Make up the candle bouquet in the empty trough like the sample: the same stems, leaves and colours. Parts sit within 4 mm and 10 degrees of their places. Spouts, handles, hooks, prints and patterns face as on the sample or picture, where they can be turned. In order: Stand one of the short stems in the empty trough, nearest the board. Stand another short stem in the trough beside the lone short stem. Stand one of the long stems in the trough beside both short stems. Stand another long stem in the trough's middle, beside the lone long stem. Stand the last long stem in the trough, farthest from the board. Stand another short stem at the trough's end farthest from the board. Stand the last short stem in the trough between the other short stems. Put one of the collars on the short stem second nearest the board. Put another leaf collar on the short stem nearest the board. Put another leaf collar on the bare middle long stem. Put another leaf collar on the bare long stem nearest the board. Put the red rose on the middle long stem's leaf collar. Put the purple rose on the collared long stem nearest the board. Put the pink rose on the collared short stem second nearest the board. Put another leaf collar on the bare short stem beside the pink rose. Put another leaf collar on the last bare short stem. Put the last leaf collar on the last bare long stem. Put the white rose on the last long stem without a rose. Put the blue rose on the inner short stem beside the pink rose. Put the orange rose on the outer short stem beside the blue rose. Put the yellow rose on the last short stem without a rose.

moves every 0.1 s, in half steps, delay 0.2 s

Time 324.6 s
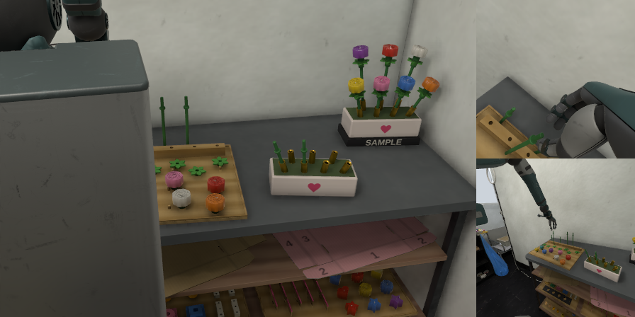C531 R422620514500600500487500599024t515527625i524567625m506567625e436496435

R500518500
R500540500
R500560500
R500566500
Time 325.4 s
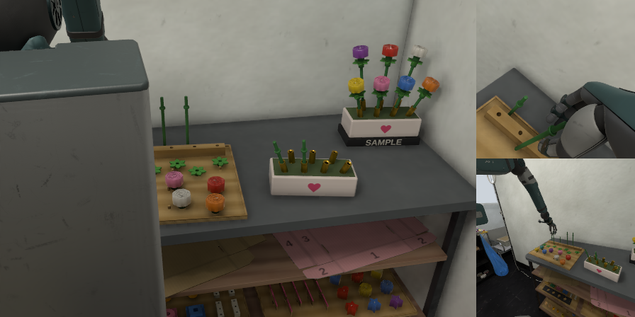C531 R422635514500600500487500599022t515528625i524565626m506566625e435508440

Rt500505500i500494500m500495500
Rt500505500i500495500m500495500
Rt500505500i500494500m500495500
Rt500505500i500494500m500495500
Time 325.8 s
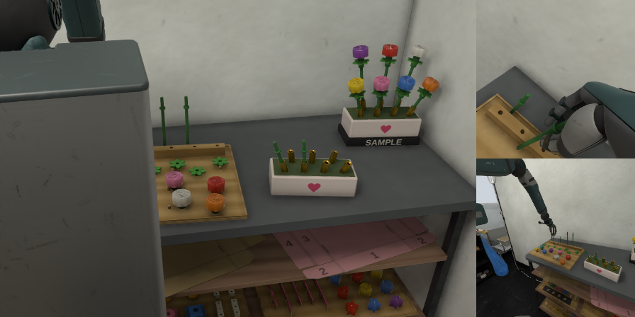C531 R422637514500600500487500599009t515535625i524558626m507560625e435509440

Rt500505500i500494500m500495500
Rt500505500m500495500
Rt500503499i499498499m500499499
Ri499498499
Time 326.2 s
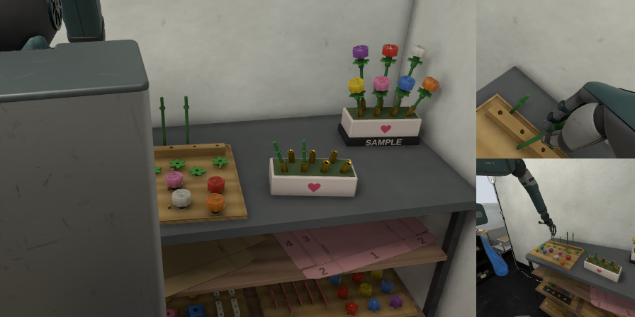C531 R422636514500600500487500599000t515539625i525553626m507555626e435509440

hold
hold
R500478500
R502456500
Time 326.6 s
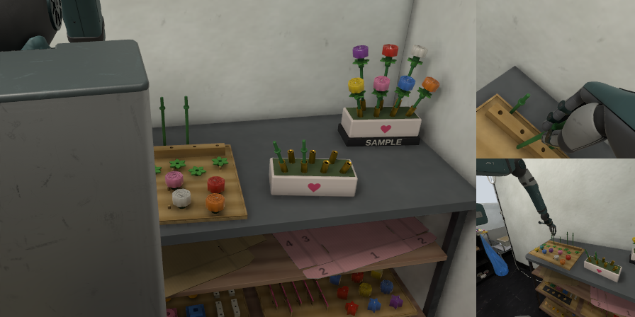C531 R422636514500600500487500599000t515539625i524553626m507555625e435509440

R512448498500502500500
R528452495500504500500
R559458491502508498500
R589464488502512498500
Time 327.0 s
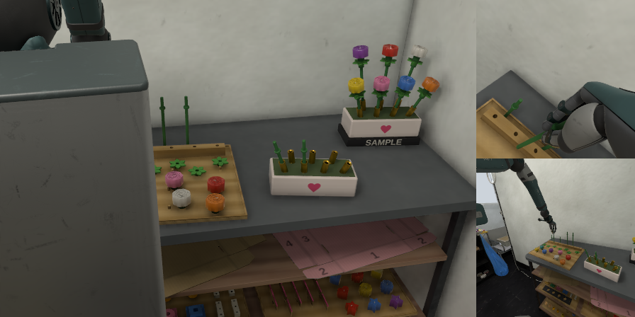C531 R424627514500600500488500599000t515539625i524552626m507555625e437501438

R609472486501514496500
R615476485501514496500
R617478483501514494500
R617480483503514493500
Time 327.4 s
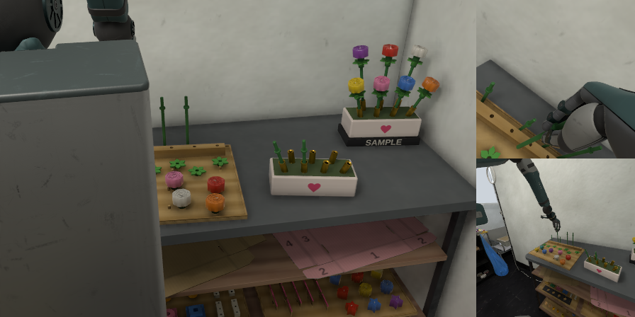C531 R444621511503600502498498600000t515539625i524552626m507555625e447494435

R619482482503514493500
R619482484501514494500
R619484484501514492500
R619486482501514492500
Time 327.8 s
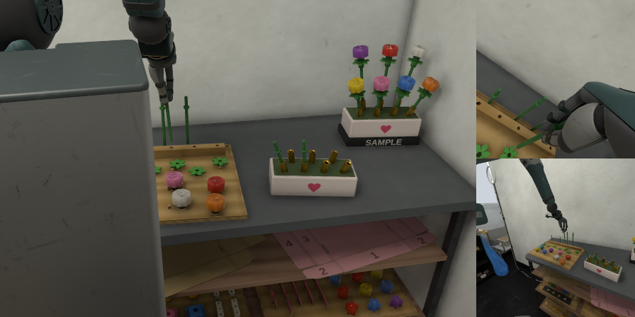C531 R468617507507600503508497600000t515539625i524552626m507555625e458490432

R619486482501514492500
R621486484501514492500
R621488484501514492500
R619490482501514492500
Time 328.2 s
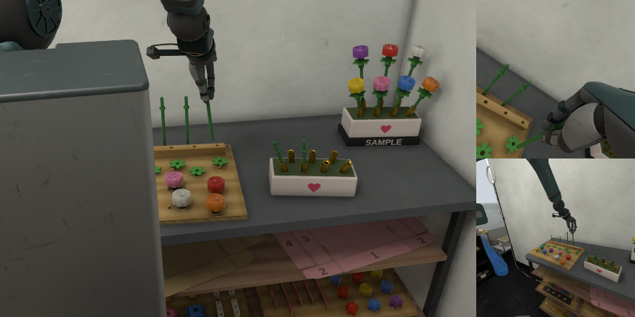C531 R492614504513599502517496598000t515539625i524552626m507555625e469488429

R619492482501514494500
R617496483499514494500
R607502484499512494500
R591508487501510496500
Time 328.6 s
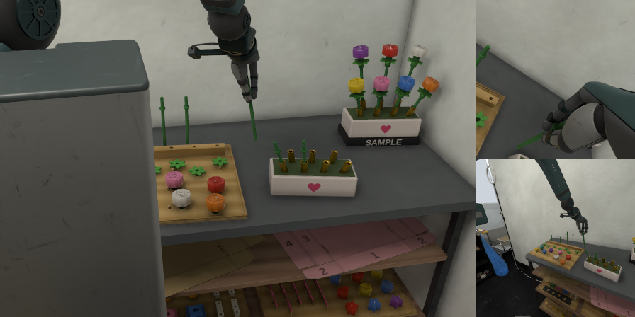C531 R516612500517599501527495596000t515539625i524552626m507555625e480490425

R559516491502508498500
R530518495
R509514496
hold
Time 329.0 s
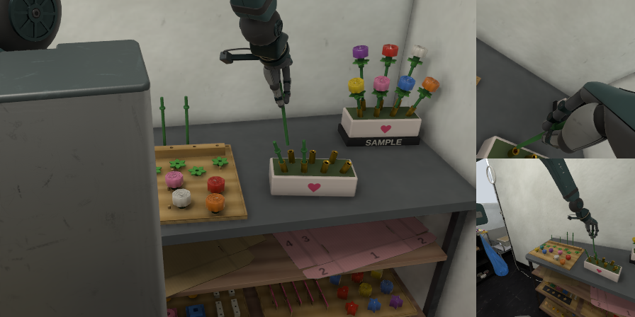C531 R529615498519598500532494595000t515539625i524552626m507555625e486494424

R502500500500500500500
R500500500
hold
R500504500
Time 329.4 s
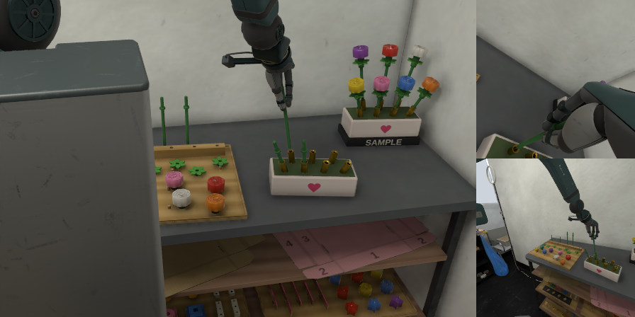C531 R530616498519598500532494594000t515539625i524552626m507555625e486495424

R502510498
R504512497
R504512499
R502512500
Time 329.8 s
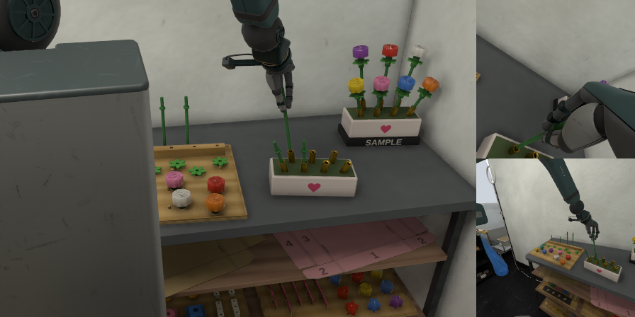C531 R530617498519598500532494594000t515539625i524552626m507555625e487496425

R502514500
R504520499500500500500
R506524499
R506522501
